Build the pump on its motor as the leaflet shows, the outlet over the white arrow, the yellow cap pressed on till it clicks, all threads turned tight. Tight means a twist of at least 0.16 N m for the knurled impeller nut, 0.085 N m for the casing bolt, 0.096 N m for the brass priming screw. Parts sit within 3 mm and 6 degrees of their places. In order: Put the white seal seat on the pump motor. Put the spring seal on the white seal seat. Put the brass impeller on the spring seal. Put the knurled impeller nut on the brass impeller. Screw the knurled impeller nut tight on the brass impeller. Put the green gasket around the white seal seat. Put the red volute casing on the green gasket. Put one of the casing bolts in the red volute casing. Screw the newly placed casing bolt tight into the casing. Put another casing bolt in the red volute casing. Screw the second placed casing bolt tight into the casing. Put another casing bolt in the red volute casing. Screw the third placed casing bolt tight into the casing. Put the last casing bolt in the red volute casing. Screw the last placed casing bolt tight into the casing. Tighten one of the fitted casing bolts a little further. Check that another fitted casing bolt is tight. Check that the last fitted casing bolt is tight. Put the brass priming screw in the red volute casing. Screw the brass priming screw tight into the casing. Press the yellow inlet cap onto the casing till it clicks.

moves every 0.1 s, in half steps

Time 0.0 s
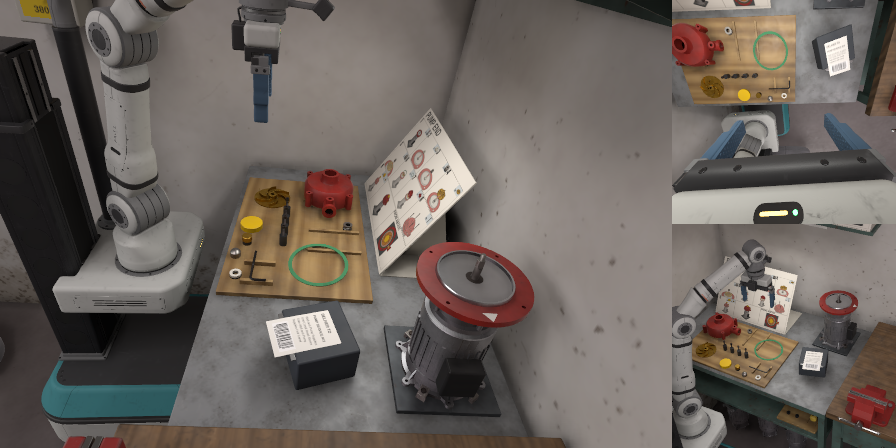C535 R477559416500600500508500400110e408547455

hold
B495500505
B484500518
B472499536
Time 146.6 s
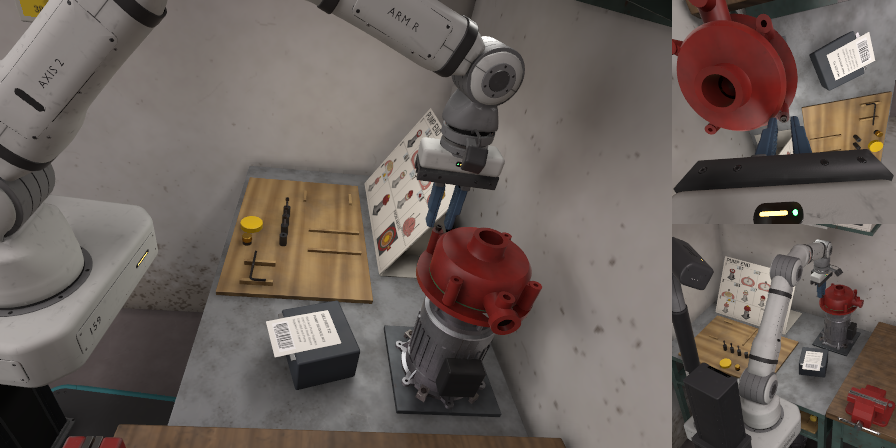C535 R551586382500600500400500509017e463500373

R500498500500492500500
R496498499500450500500
R494500499500406500500
R492500499500384500500
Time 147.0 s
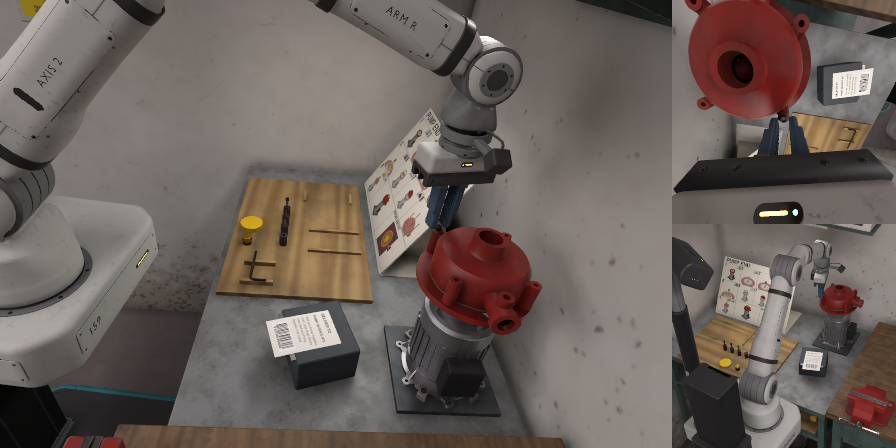C535 R550586382500600500407500462013e463499373

R494500497500382500500
R495498495500382500500
R495498493500382500500
R497500493500382500500
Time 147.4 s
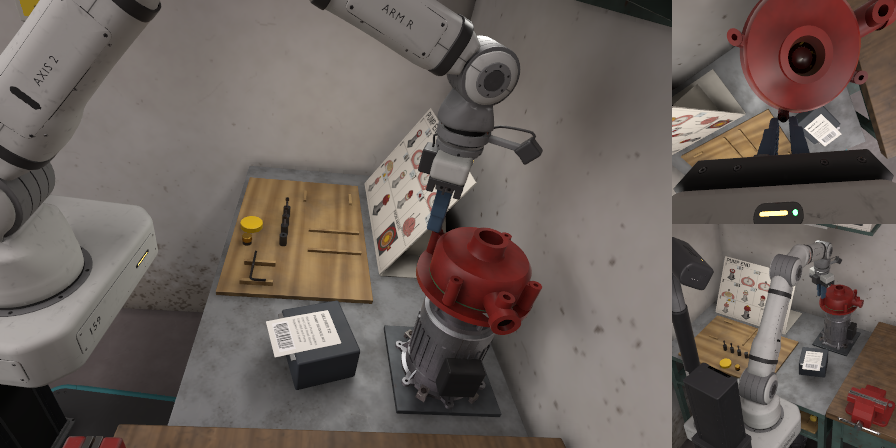C535 R549586381500600500471500404013e462499373

R499500494500390500486
R501500496500430502500
R500500500500474502500
R500500500
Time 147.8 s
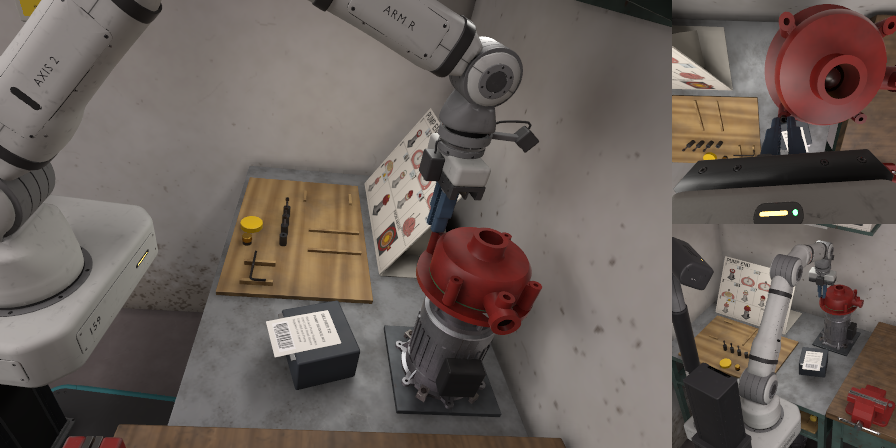C535 R549586380499600500514501401008e462499372

R500500500500508500500
R500500502500550500500
R499500506500596500500
R501500506498616500500
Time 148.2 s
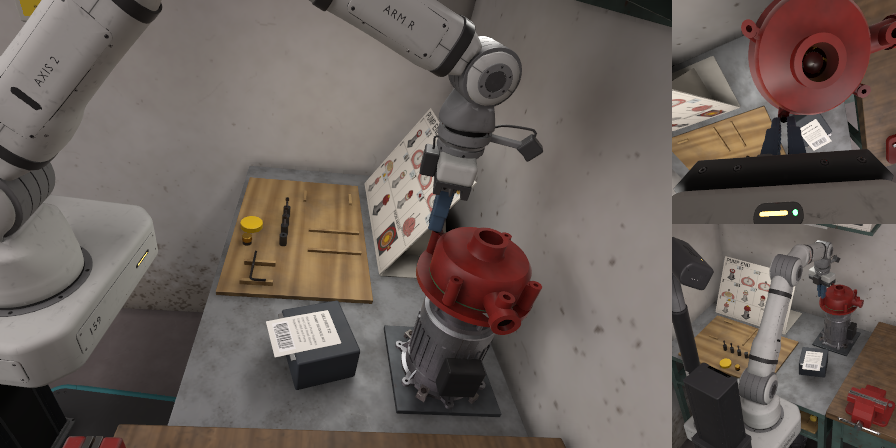C535 R549586381499600500466500406008e462499372

R503500507500618500500
R503500505500618500500
R505500505500618500500
R506500503500618500500
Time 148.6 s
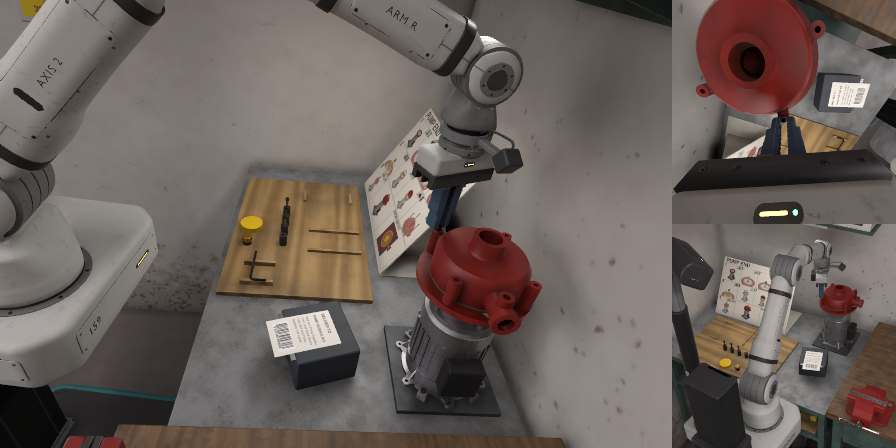C535 R550586382499600500406499467008e463499373

R506500503500610498510
R504500501500570498505
hold
hold
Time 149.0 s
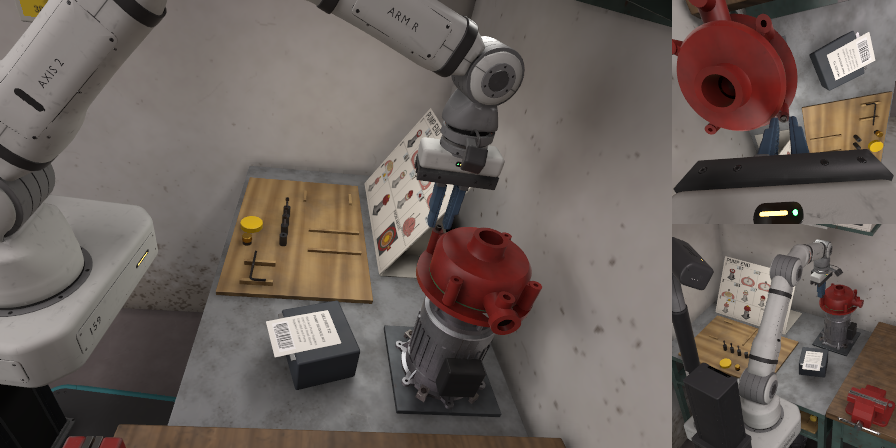C535 R550586382500600500400500508013e463500373

R500500500500500500500
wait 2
R496498499500450500500
R494498499500400500500
R492498499500384500500
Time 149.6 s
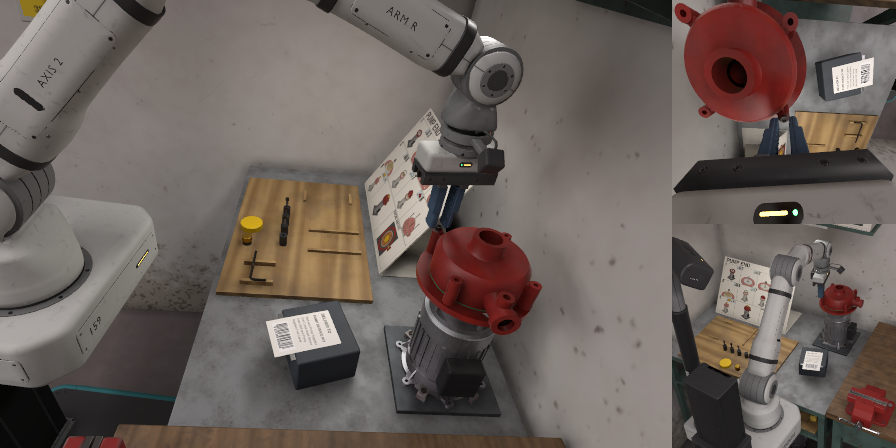C535 R550586382500600500404500472013e463499373

R494498497500382500500
R495498495500382500500
R497500493500382500500
R497500493500382500500
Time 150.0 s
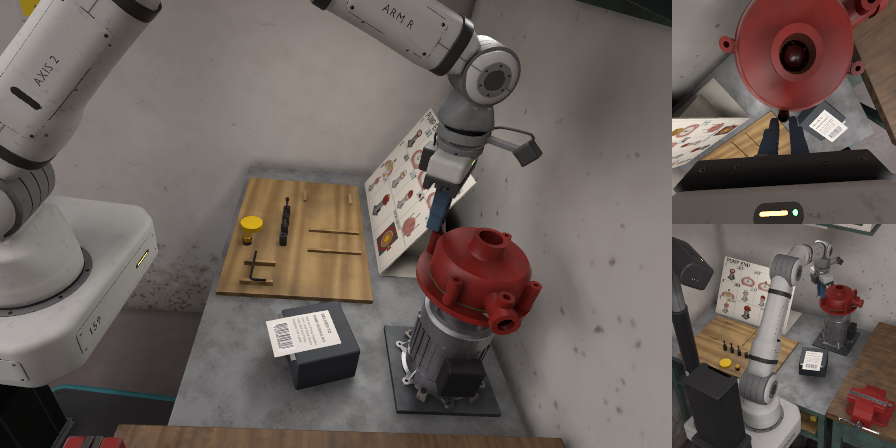C535 R549586381500600501460500408013e462499373

R499500494500390500487
R499500496500430500500
hold
hold
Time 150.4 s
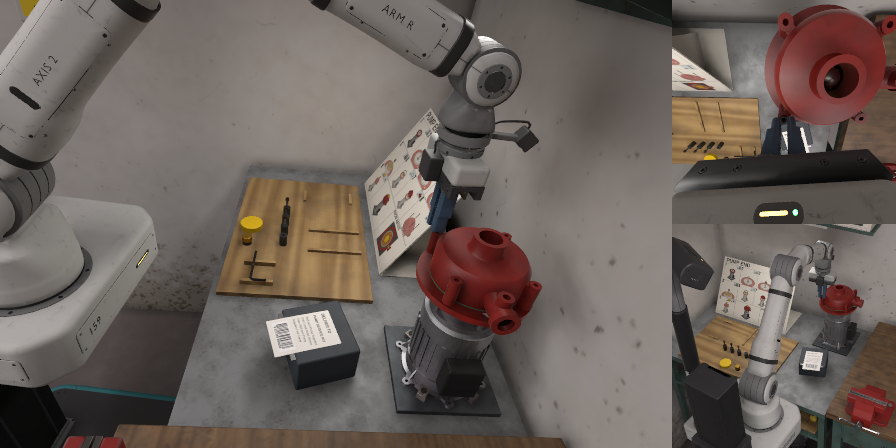C535 R549586380500600501513501401008e462498372

R500500500498508502500
R500500502500550502500
R499500504500594500500
R501500506500614500500
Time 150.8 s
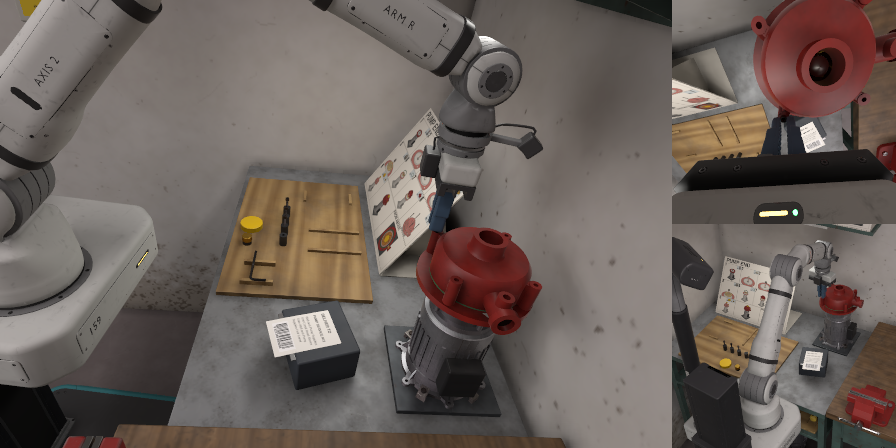C535 R549586381499600500476500403007e462499373

R503500507500618500500
R503500505500618500500
R505500505500618500500
R506500503500618500500
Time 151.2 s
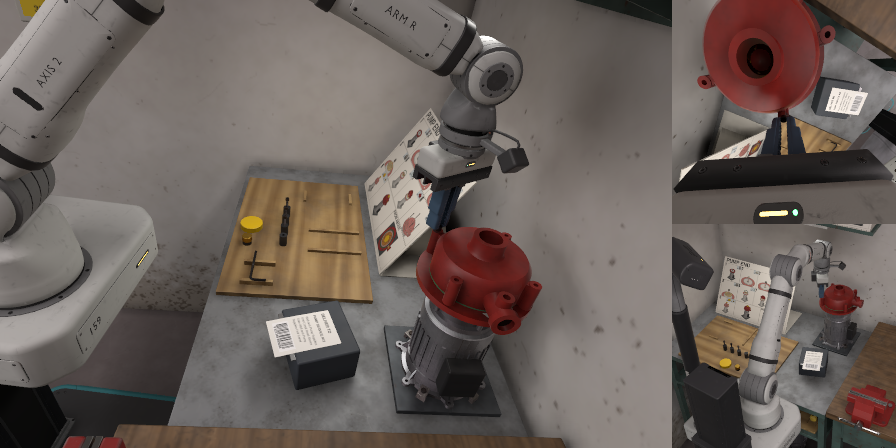C535 R550586382499600500410499457007e463499373

R506500503500608500510
R504500501500568500506
hold
R500498500500504498500
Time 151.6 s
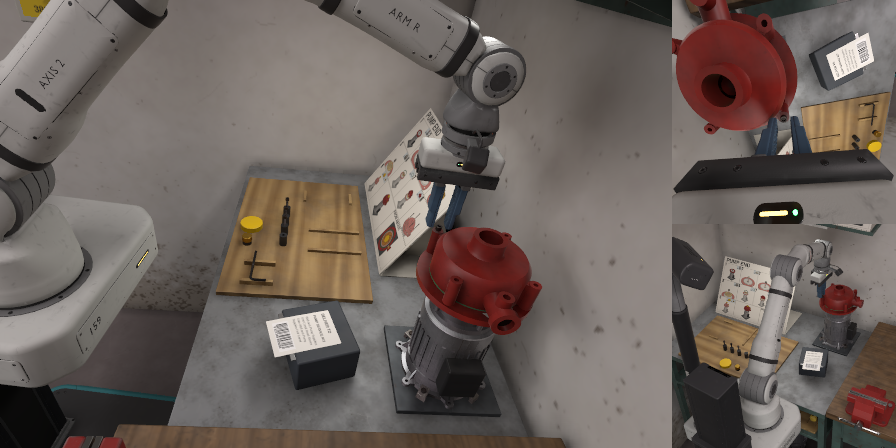C535 R550586382499600500400499508014e464500373

hold
hold
R500500500500492500500
R496500499500452500500
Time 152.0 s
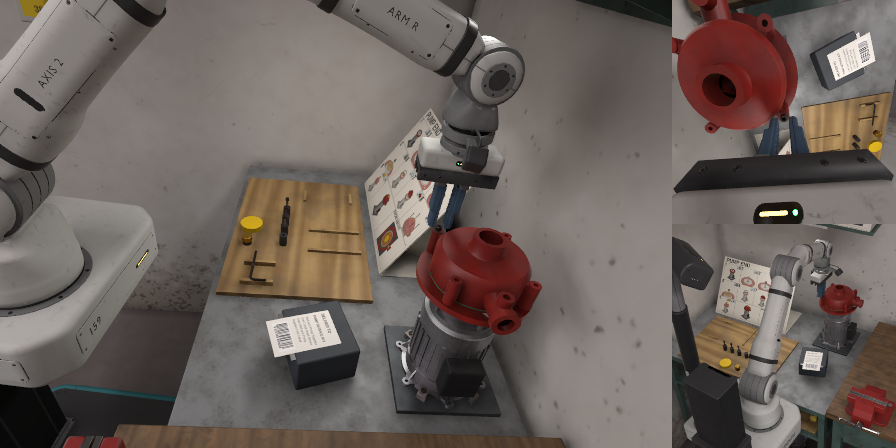C535 R551586382500600501400500506013e463500373

R494500499500408500500
R494500497500388500500
R495500495500384500500
R495500495500384500500
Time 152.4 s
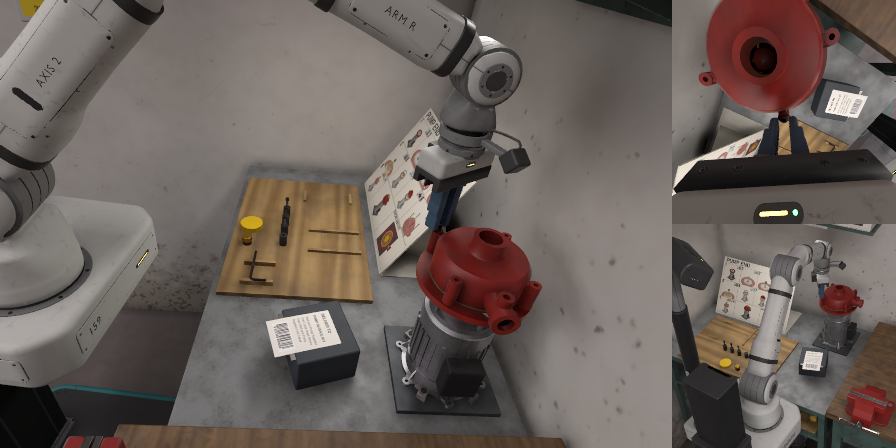C535 R549586382500600501424500435013e462499373

R495498495500384500500
R497498493500384500500
R499500494500392500486
R499500496498432500500
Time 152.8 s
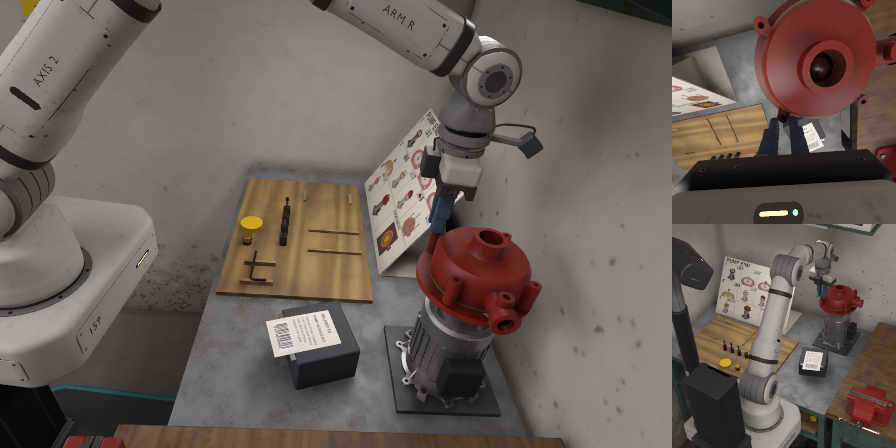C535 R549586381499600501499501400013e462499372

hold
R500500502500496500500
hold
hold
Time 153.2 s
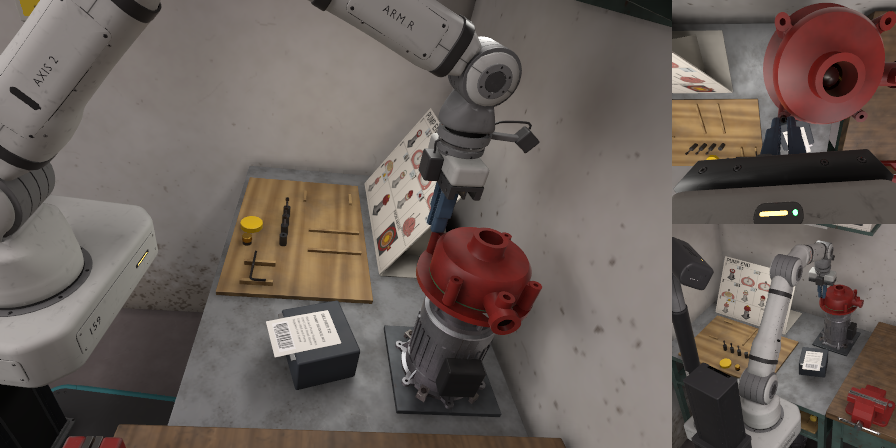C535 R549586381500600500510500400008e462499372

R500500500500508500500
R500500502500548500500
R499500504500592500500
R501500506500612500500
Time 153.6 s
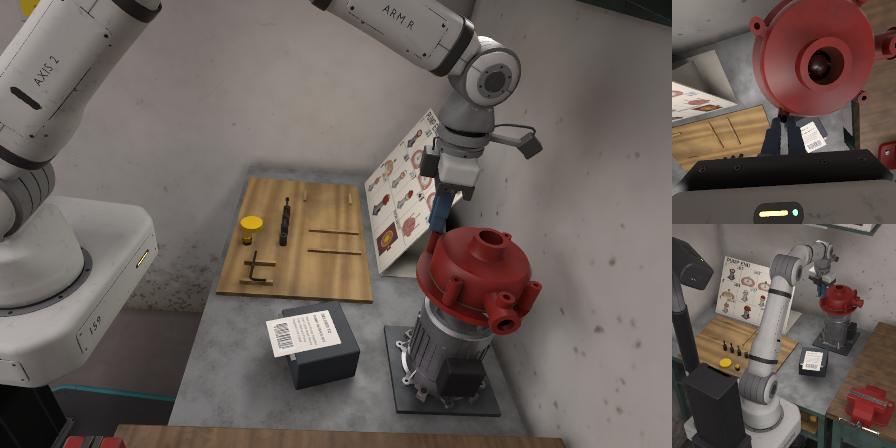C535 R549586381500600500475500403008e462499373

R503500507500614500500
R503500505500614500500
R505500505500614500500
R506500503500614500500
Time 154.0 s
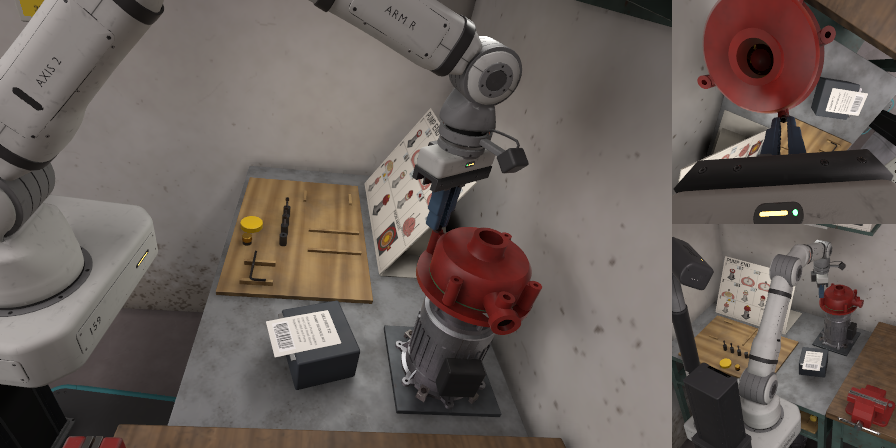C535 R550586382500600500410500456008e463499373

R506500503500606500510
R504500501500568500505
hold
hold
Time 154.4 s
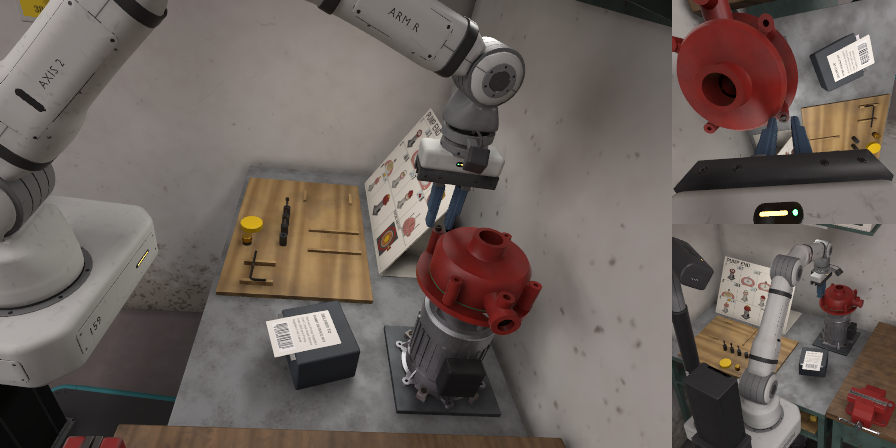C535 R550586382499600500400499506018e463500373

hold
hold
hold
hold
R498498502500454500500
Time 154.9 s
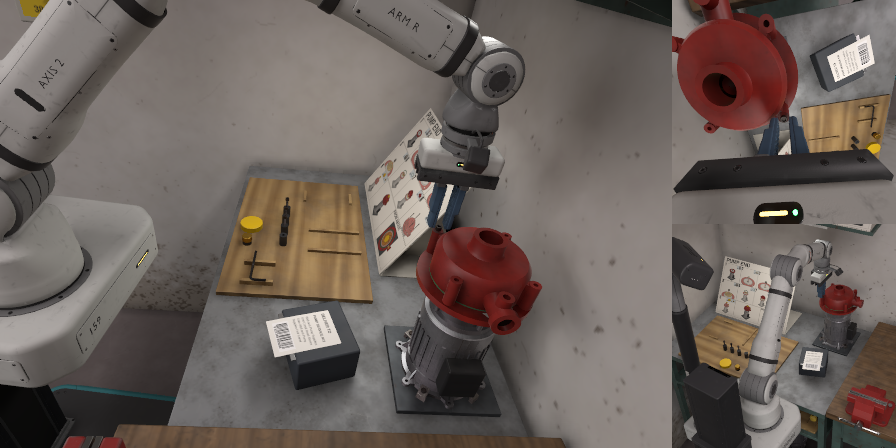C535 R550586382499600500400499502013e463500373

R494498501500406500500
R492500499500388500500
R493500495500386500500
R495500493500386500500
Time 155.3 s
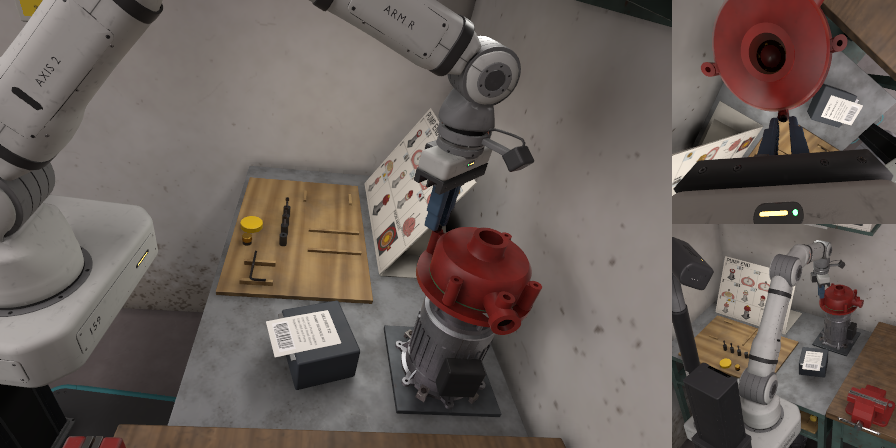C535 R549586382500600500432500427013e462499373

R497500495500386500500
R499500496500386500500
R499500494500394502487
R499498496500434502500
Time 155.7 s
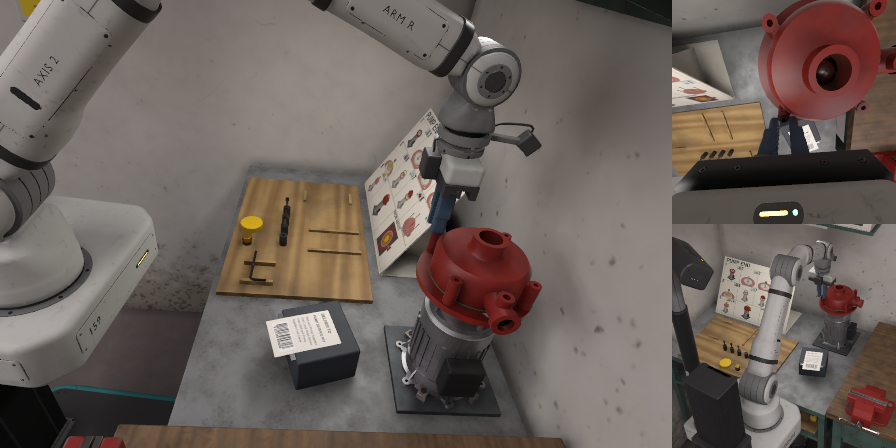C535 R549586381499600500504500400013e462499372

hold
hold
hold
hold
R500500500500508500500
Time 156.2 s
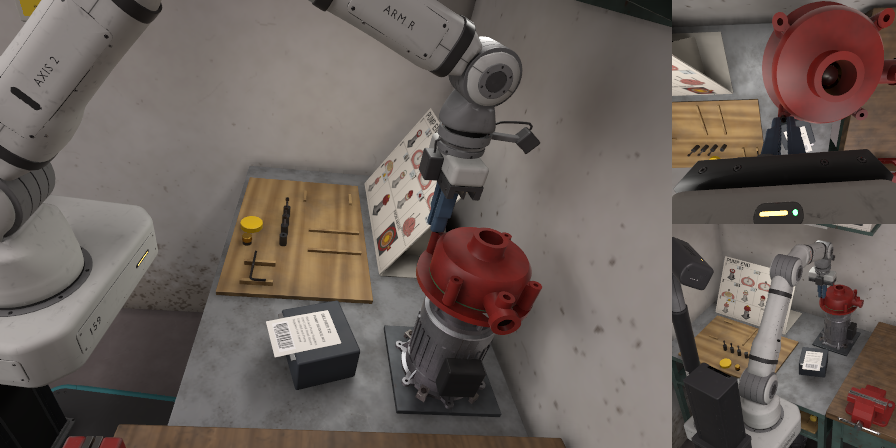C535 R549586381499600500507500400007e462499372

R500500502500546500500
R499500506500588500500
R501500506500608500500
R503500507500612500500
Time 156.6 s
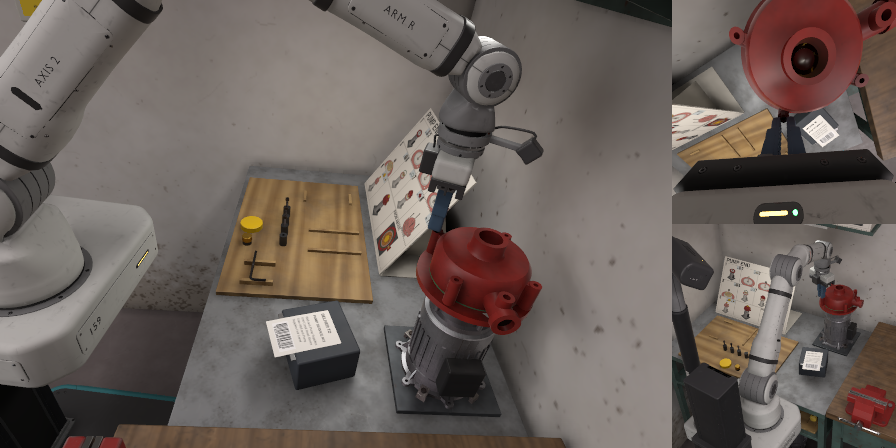C535 R549586381499600500454500411007e462499373

R503500507500612500500
R505500505500612500500
R505500505500612500500
R506500503500604498510
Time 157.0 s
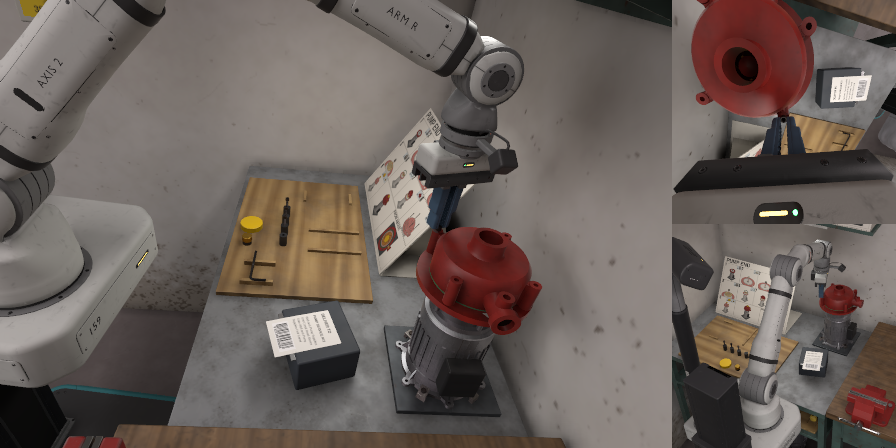C535 R550586382499600500403499475007e463500373

R504500503500566498506
R502500502500524500500
hold
hold
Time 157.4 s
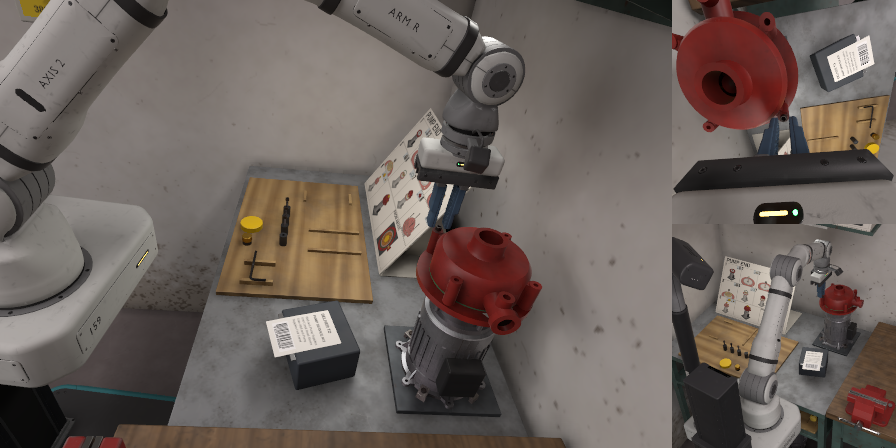C535 R550586383499600500400499505013e464500373

hold
R500500500500492498500
R496500499500454500500
R494498499500412500500
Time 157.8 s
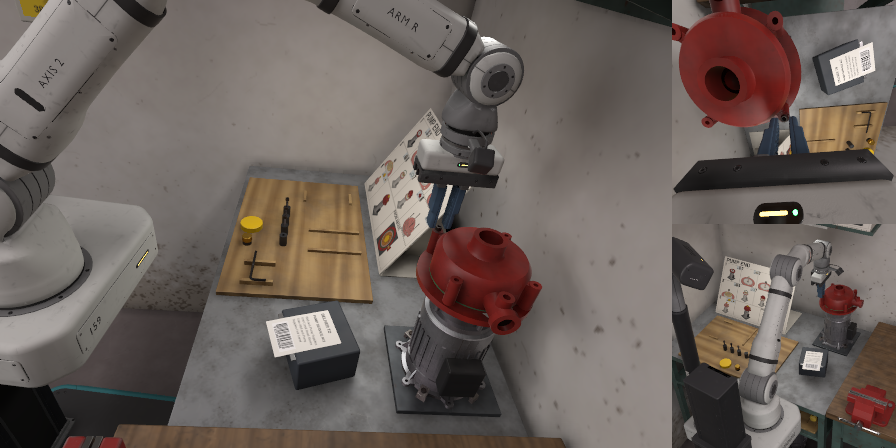C535 R550586382499600500400500490013e463500373

R494498497500392500500
R495500495500390500500
R495500495500390500500
R495500495500388500500
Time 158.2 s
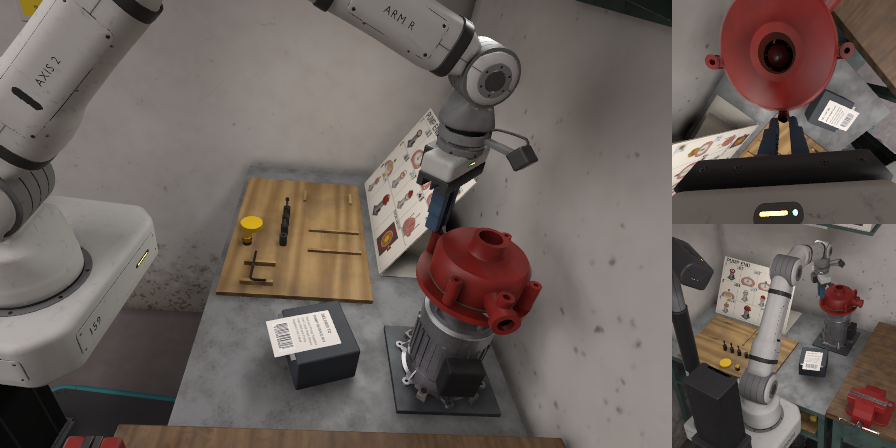C535 R549586382500600500439500421013e462499373

R497500493500388500500
R499500494500396500486
R499500496500436500500
R498498500500478500500
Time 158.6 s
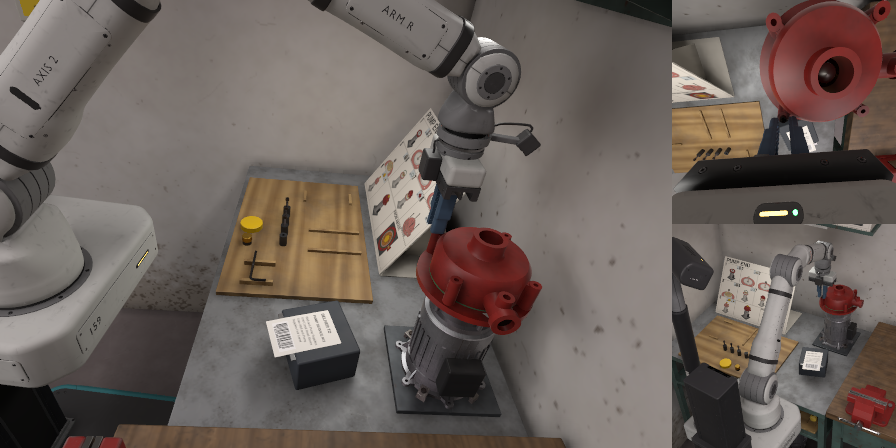C535 R549586381500600501504501400010e462498372

hold
R500498500500508502500
R500498502500546502500
R499498504500586500500
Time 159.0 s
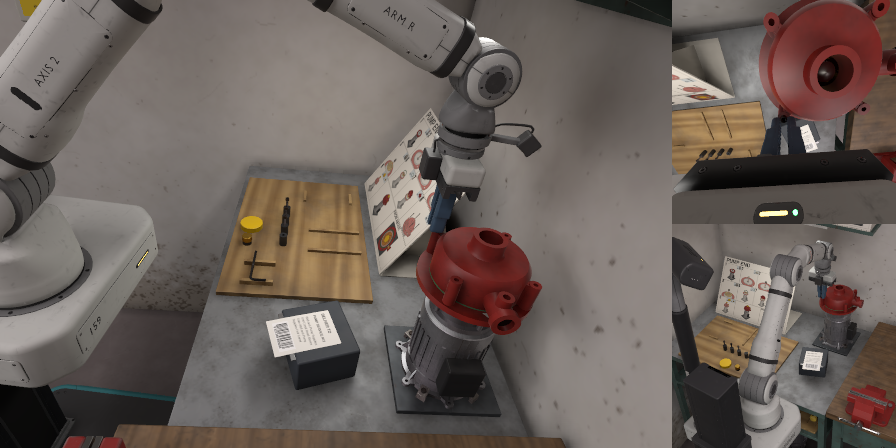C535 R549586381499600501491500400008e462499372

R501498506498606500500
R503498507500610500500
R503498505500610500500
R505498505500610500500
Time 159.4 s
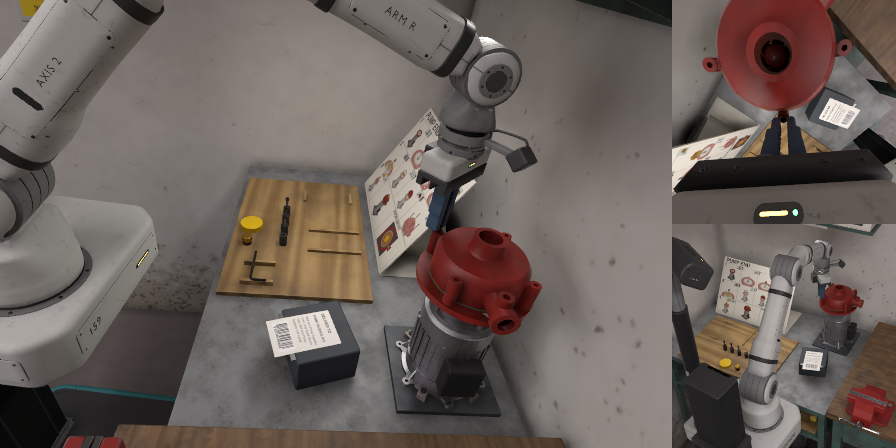C535 R549586382499600500422499438008e463499373

R506500503500610498500
R506500503500602498510
R504500503500564500505
hold
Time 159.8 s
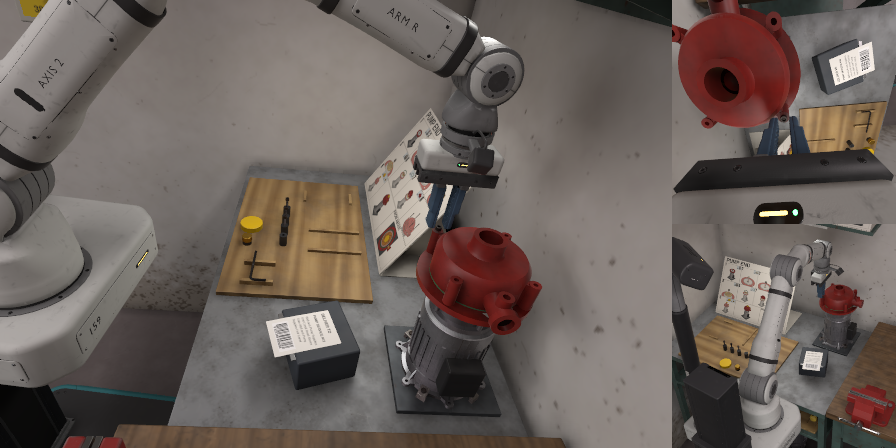C535 R550586383499600500400499501016e463500373

hold
hold
hold
R496498497500456500500
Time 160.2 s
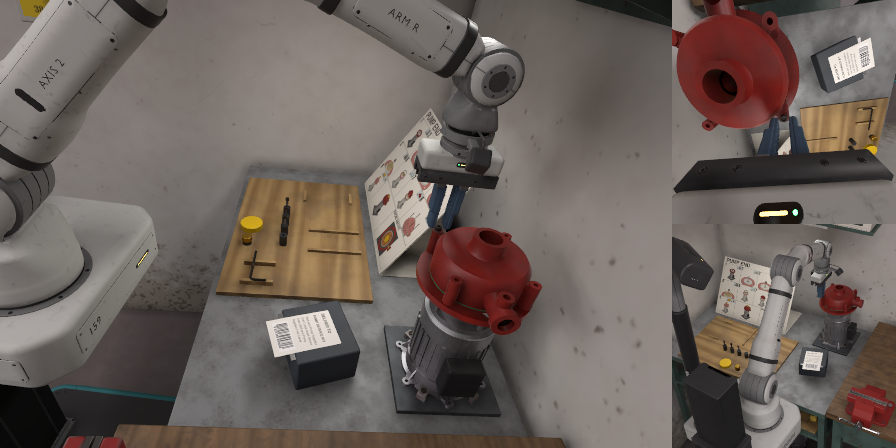C535 R550586383499600500400499498013e463500373

R494498497500410500500
R494498497500392500500
R494500497500392500500
R495500495500392500500
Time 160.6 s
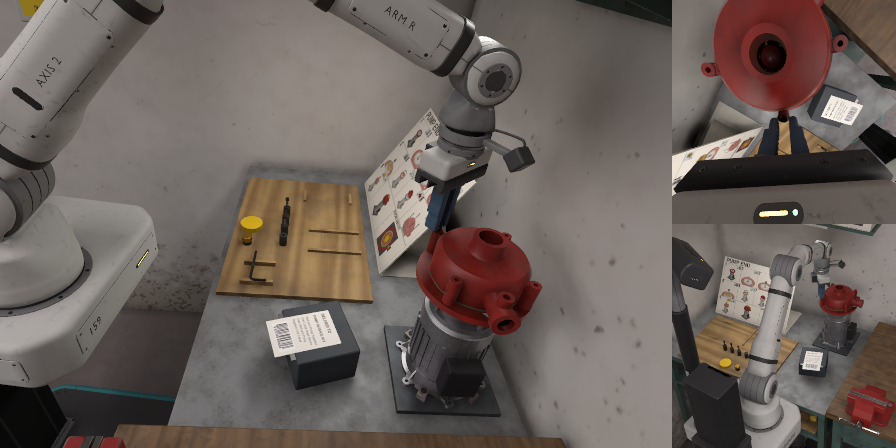C535 R549586382500600500431500427013e462499373

R495498495500390500500
R497498495500390500500
R499500494500398500487
R501500496500438500500
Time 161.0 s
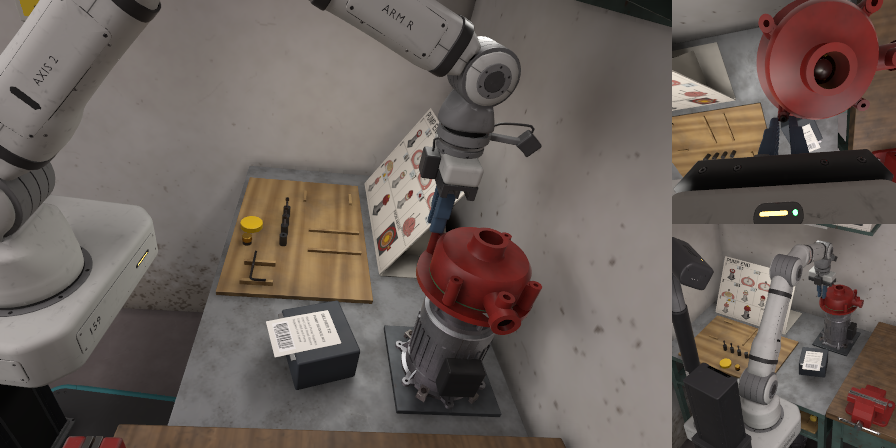C535 R549586381500600500500500400009e462499372

R500500500500478500500
hold
R500500500500508500500
R500500502500546500500
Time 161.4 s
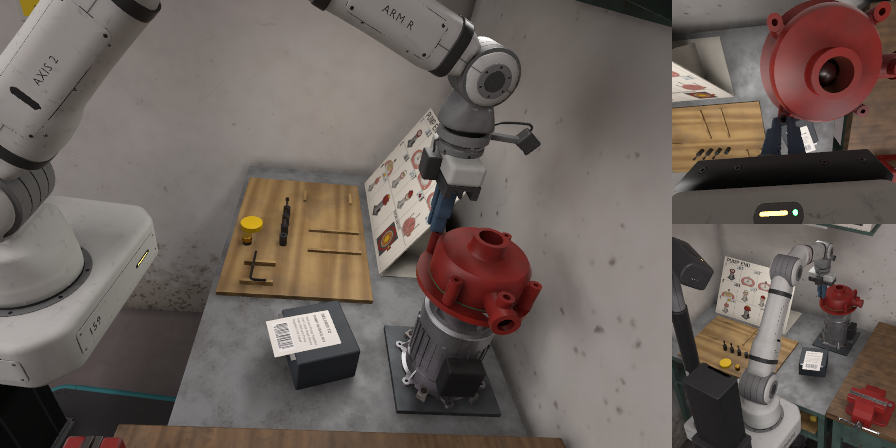C535 R549586381500600500498500400007e462499372

R499500504500586500500
R501500504500604500500
R503500505500606500500
R503500505500608500500
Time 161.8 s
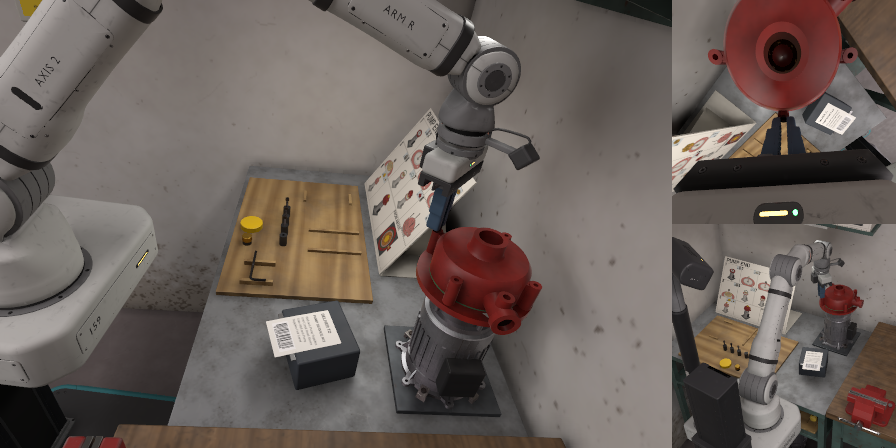C535 R549586382500600500429500430007e462499373

R505500505500608500500
R506500503500608500500
R506500503500600500510
R504500501500562500506
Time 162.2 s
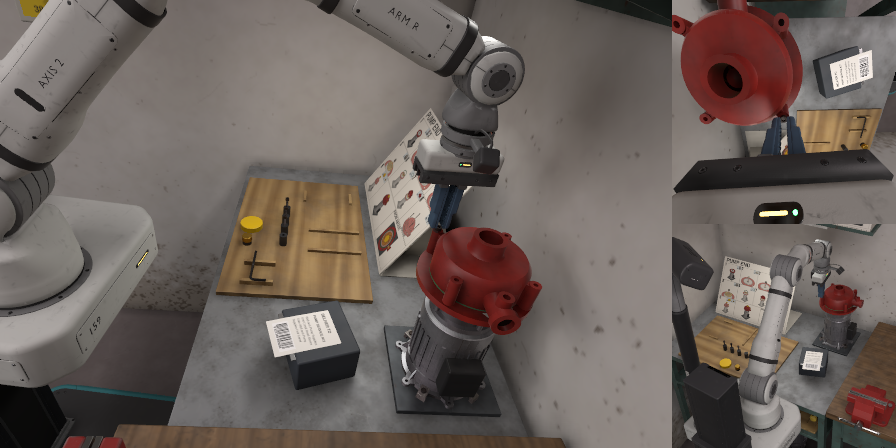C535 R550586382499600500400499497007e463500373

R502500500500522498500
hold
R498498500502492500500
R496500499502454500500
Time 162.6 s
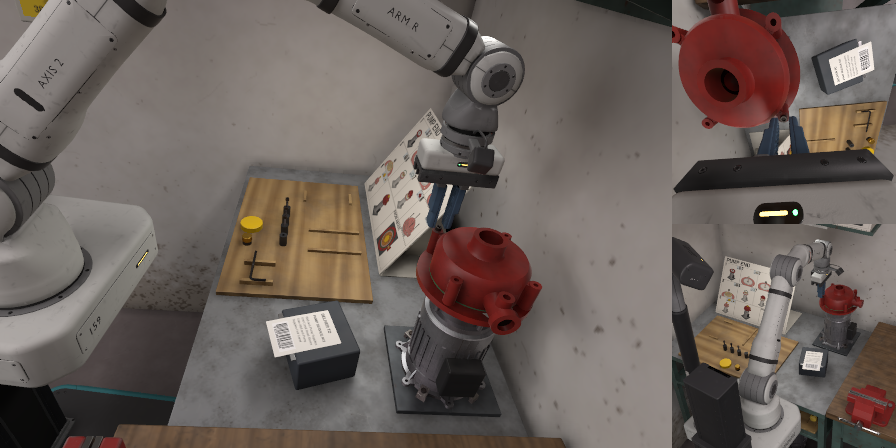C535 R550586382499600501400499495013e463500373

R496500499500416500500
R494498499500398500500
R494500497500394500500
R495500495500394500500
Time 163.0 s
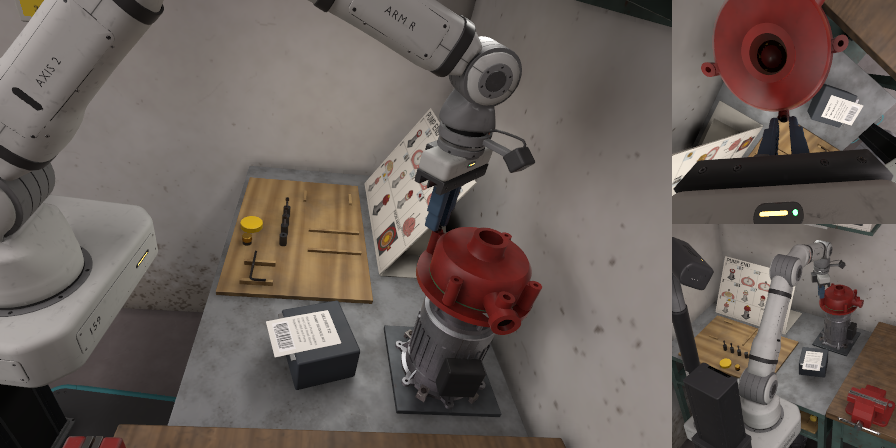C535 R549586382500600500431500427013e462499373

R495500495500394500500
R497500493500392500500
R499500494500400500486
R499500496500438500500
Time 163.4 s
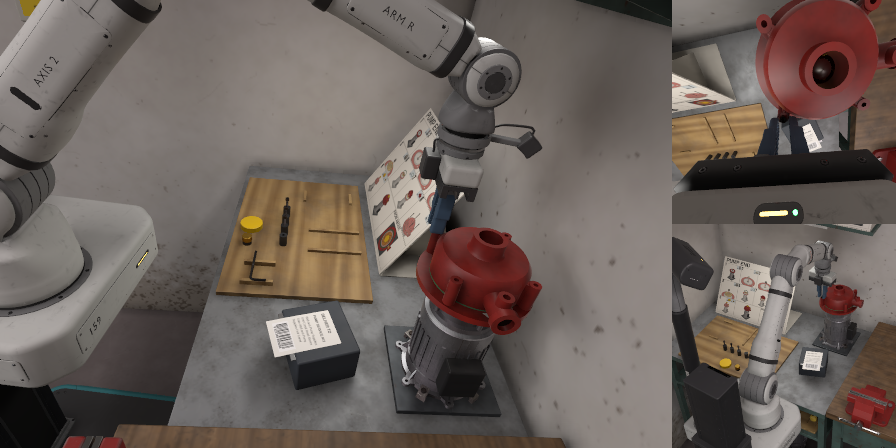C535 R549586381500600501498501400010e462499372

R500498500500478500500
hold
R498498500500508500500
R500498502500544500500
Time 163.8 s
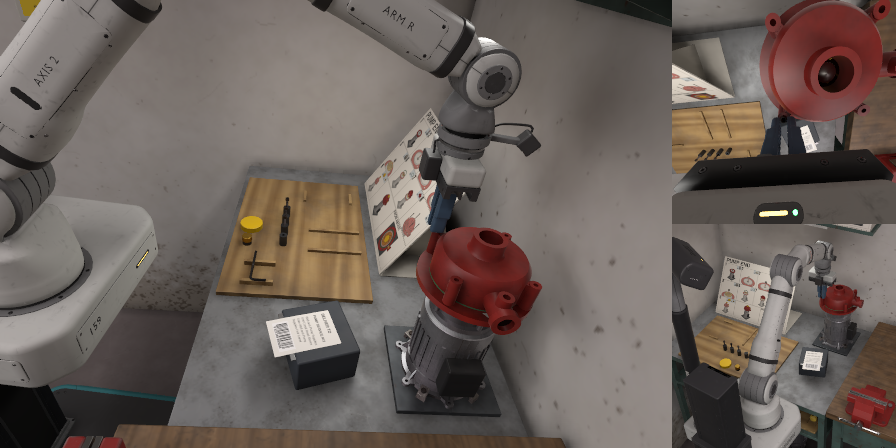C535 R549586381500600501496501400008e462499372

R499500504500584500500
R501500504500602500500
R501500504500606500500
R503500505500606500500
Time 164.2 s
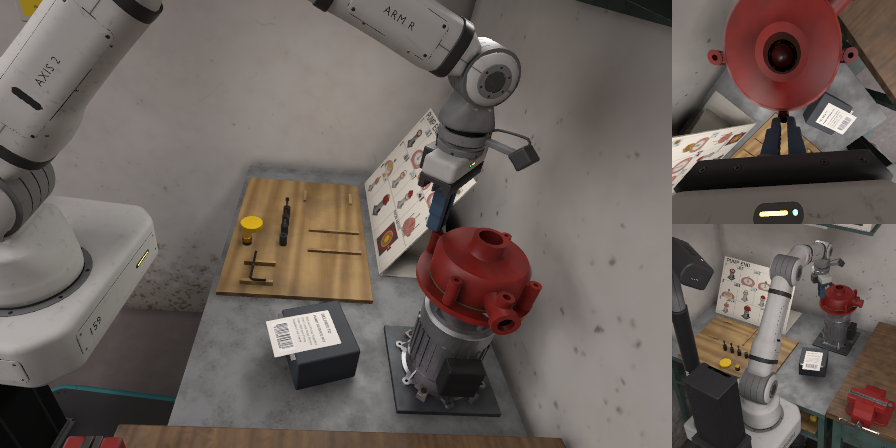C535 R549586382500600500428500430008e462499373

R503500505500604500500
R504500503500604500500
R506500503500598500510
R504500503500562500505
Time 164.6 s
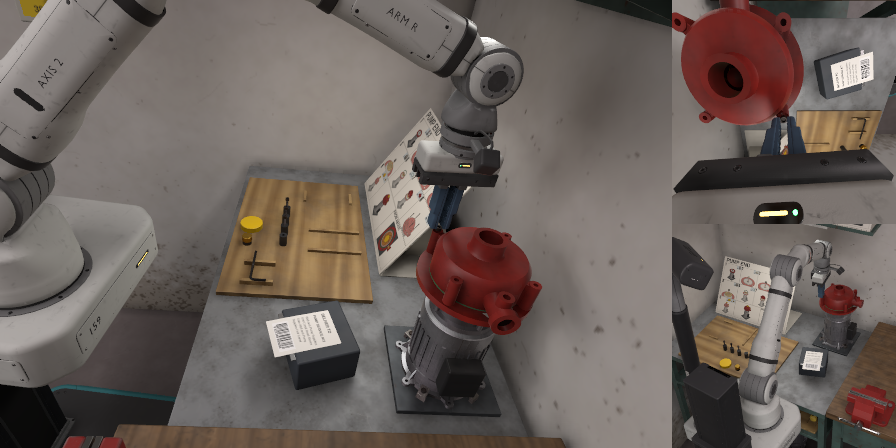C535 R550586382500600500400500495008e463500373

R502500502500522500500
hold
hold
hold
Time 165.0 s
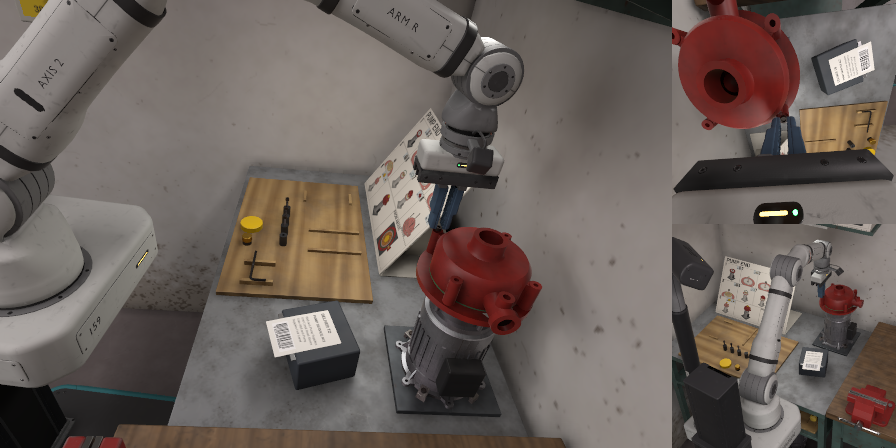C535 R550586382499600500400499500008e463500373

hold
hold
hold
hold
R496498497500456500500
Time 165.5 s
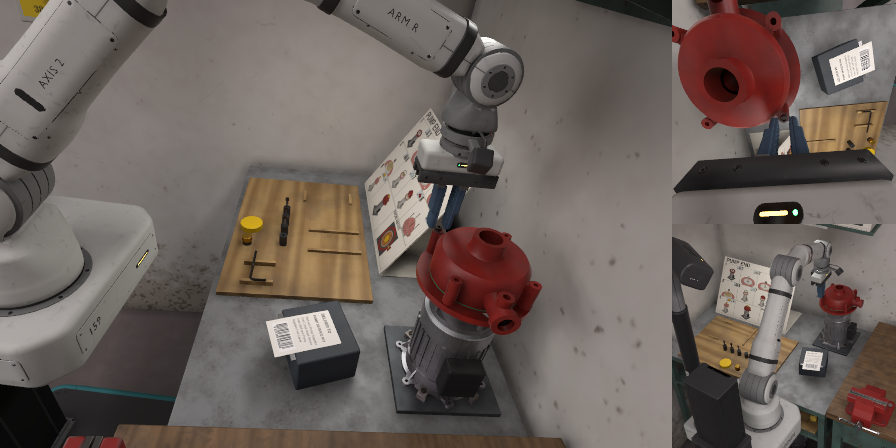C535 R550586382499600500400499499013e463500373

R494498497500414500500
R494498497502398500500
R494500497502396500500
R495500495500396500500
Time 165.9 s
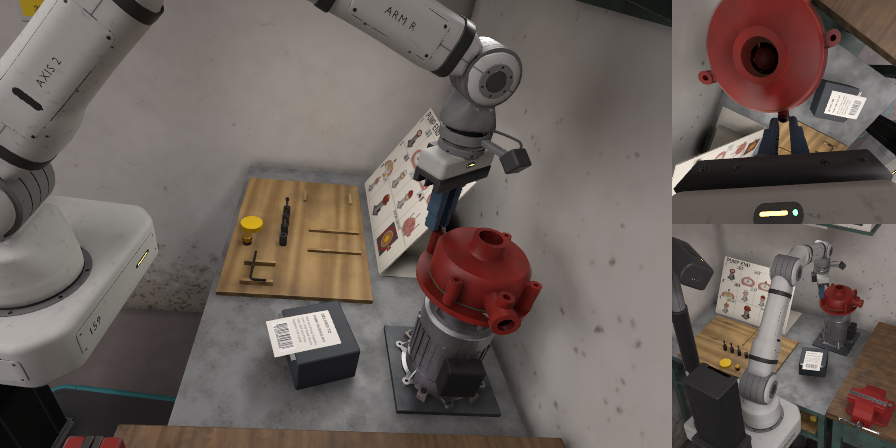C535 R549586382500600501425500434013e462499373

R497498495500396500500
R497498495500396500500
R499500496500402500487
R498500498500438500500
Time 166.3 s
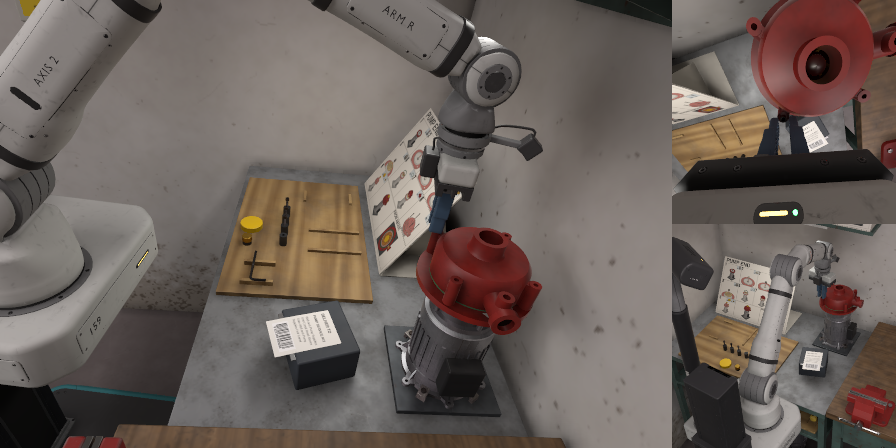C535 R549586381500600501491501400010e462499372

hold
hold
R500500500500508500500
R500500502500542500500
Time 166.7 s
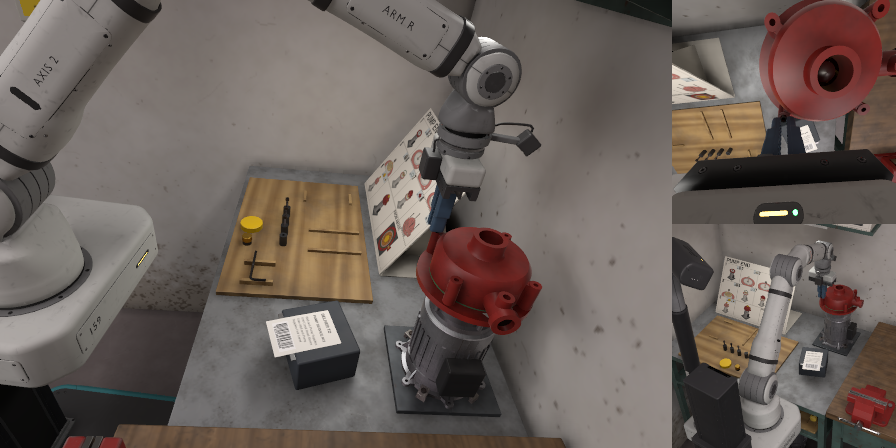C535 R549586381499600501498501400007e462499372

R499500504500582500500
R501500504500600500500
R501500504500602500500
R503500505500602500500
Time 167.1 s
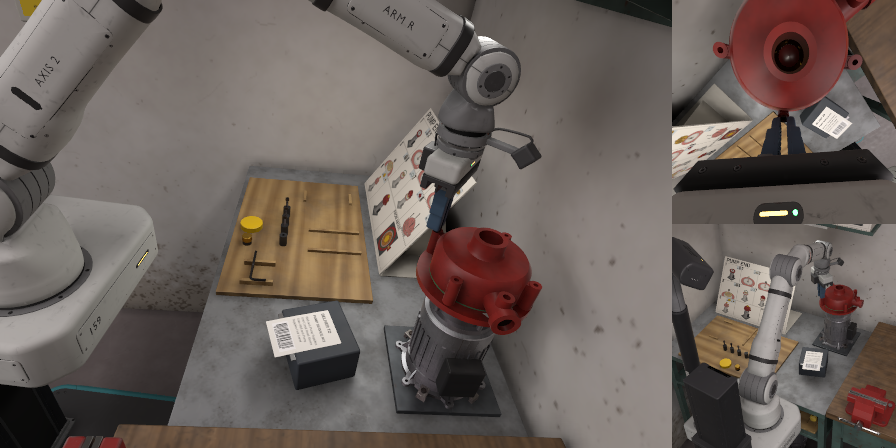C535 R549586382500600500436500423007e462499373

R504500503500604500500
R504500503500604500500
R504500503500596500510
R504500501500560500506
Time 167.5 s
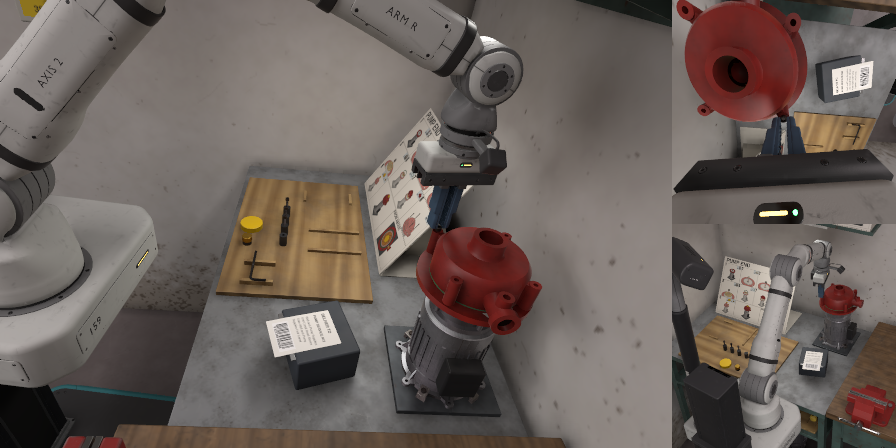C535 R550586382499600500401499488007e463500373

hold
R500500500
R498500500500492500500
R496498499500458500500
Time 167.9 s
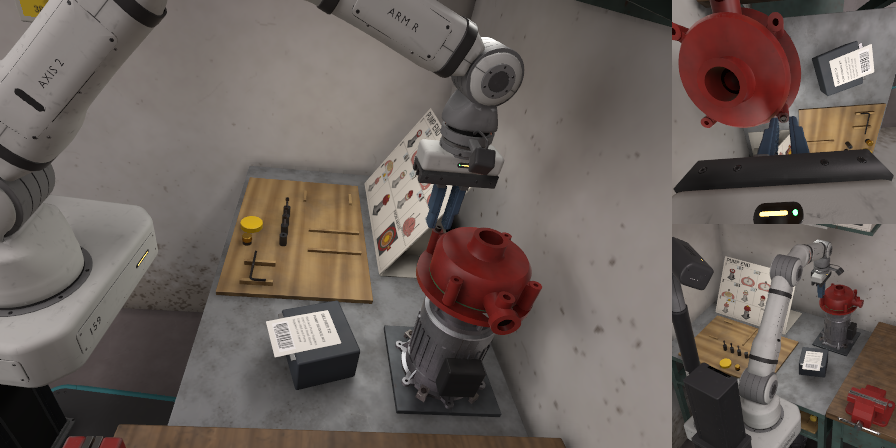C535 R550586382499600500400499495013e463500373

R496498499500420500500
R494500499500402500500
R494500497500398500500
R497500495502398500500
